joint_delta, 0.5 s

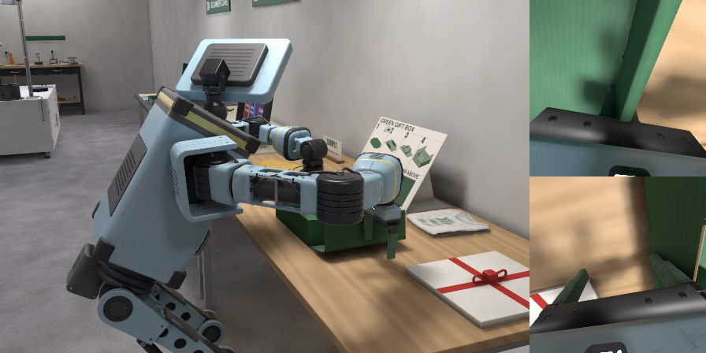R joints 126 59 -96 107 93 -85 48, 500 -309 856, 0 4 -100, 1 100 4, 110. L joints 118 32 -93 104 85 -87 73, 495 121 816, 0 1 -100, -1 100 1, 9. Torso joints 337. Base. Camera -182 -1409 1404, 30 91 -27, 95 -32 -1

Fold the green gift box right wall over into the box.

R510494509500509485507501 L499487487494490490507492 B500500500
